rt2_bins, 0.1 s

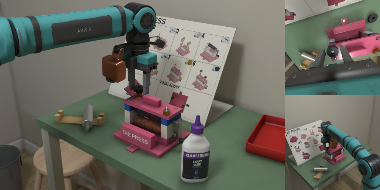R 651 -310 141, 0 0 -100, -26 -96 0, 48. Camera -274 -767 578, 82 40 -41, 43 -90 -1

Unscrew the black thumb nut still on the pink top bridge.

0 128 128 128 128 128 128 193
